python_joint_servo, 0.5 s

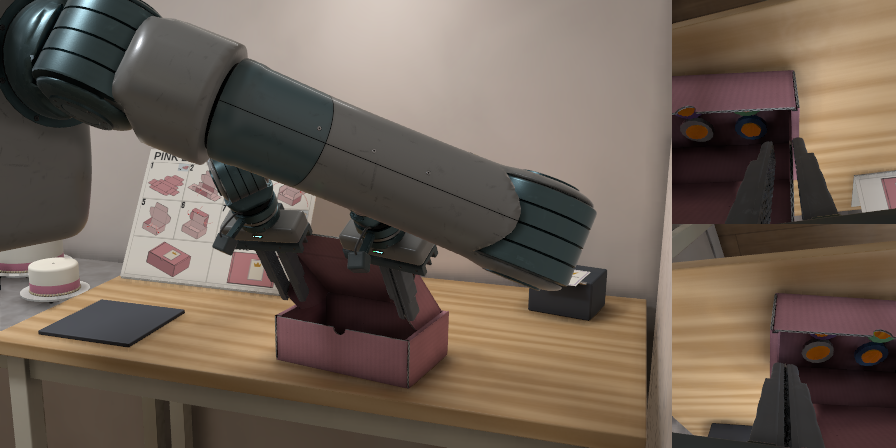R joints 57 51 -77 125 36 -74 68, 591 -206 115, 52 13 -84, -16 99 5, 2. L joints 90 5 -120 116 50 -85 140, 545 -7 114, 53 12 -84, -30 95 -5, 20. Torso joints 768. Base. Camera -368 -933 529, 72 66 -23, 67 -74 0
right.servo_j([0.987, 0.881, -1.352, 2.187, 0.634, -1.294, 1.184])
right.gripper.move(0.002)
left.servo_j([1.577, 0.085, -2.087, 2.028, 0.881, -1.490, 2.447])
left.gripper.move(0.020)
torso.move(0.768)
base.move(0.000, 0.000, 0.000)

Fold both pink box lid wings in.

right.servo_j([0.992, 0.874, -1.356, 2.180, 0.644, -1.310, 1.182])
right.gripper.move(0.000)
left.servo_j([1.605, 0.088, -2.050, 2.078, 0.930, -1.526, 2.457])
